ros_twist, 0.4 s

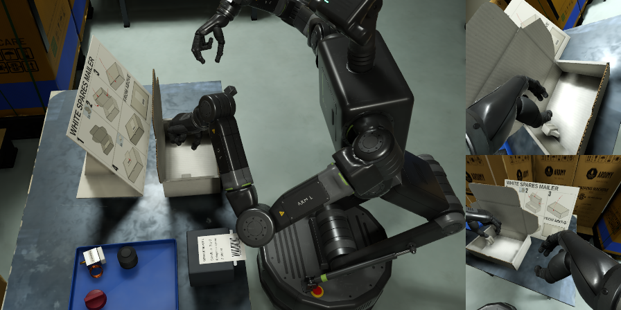R 413 -287 961, 0 58 -82, 100 0 0, 29, tips 15 25 124, 24 69 125, 6 69 125, -10 40 66, -21 39 60. L 500 -15 878, 4 3 -100, -81 59 -1, 29, tips 15 -26 124, 23 -69 125, 6 -70 125, -10 -40 63, -21 -39 57. Base. Camera 467 879 1852, -7 -65 -76, -99 10 0

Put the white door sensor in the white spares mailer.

right_twist: {linear: {x: -0.001, y: 0.002, z: 0.001}, angular: {x: 0.00, y: 0.00, z: 0.00}}
right_gripper: {position: 0.030}
right_thumb: {thumb_x: 0.000, thumb_y: 0.000, thumb_z: 0.000}
right_index: {index_x: 0.000, index_y: 0.000, index_z: 0.000}
right_middle: {middle_x: 0.000, middle_y: 0.000, middle_z: 0.000}
right_ring: {ring_x: 0.000, ring_y: 0.000, ring_z: 0.000}
right_little: {little_x: 0.000, little_y: 0.000, little_z: 0.000}
left_twist: {linear: {x: 0.002, y: 0.012, z: -0.001}, angular: {x: 0.04, y: -0.03, z: 0.14}}
left_gripper: {position: 0.041}
left_thumb: {thumb_x: 0.000, thumb_y: 0.014, thumb_z: 0.000}
left_index: {index_x: 0.000, index_y: -0.014, index_z: 0.000}
left_middle: {middle_x: 0.000, middle_y: -0.014, middle_z: 0.000}
left_ring: {ring_x: 0.000, ring_y: 0.000, ring_z: 0.000}
left_little: {little_x: 0.000, little_y: 0.000, little_z: 0.000}
cmd_vel: {linear: {x: 0.000, y: 0.000}, angular: {z: 0.000}}
